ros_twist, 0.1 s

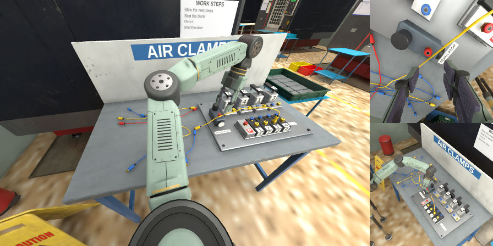R 706 -221 146, -13 21 -97, -77 -64 -3, 45. Base. Head -4 44. Camera 238 -6 494, 72 -5 -69, -7 -100 0

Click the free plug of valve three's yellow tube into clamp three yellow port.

twist: {linear: {x: 0.044, y: 0.203, z: -0.106}, angular: {x: -0.03, y: 0.45, z: -0.59}}
gripper: {position: 0.045}
cmd_vel: {linear: {x: 0.000, y: 0.000}, angular: {z: 0.00}}
head: {pan: 0.00, tilt: 0.00}
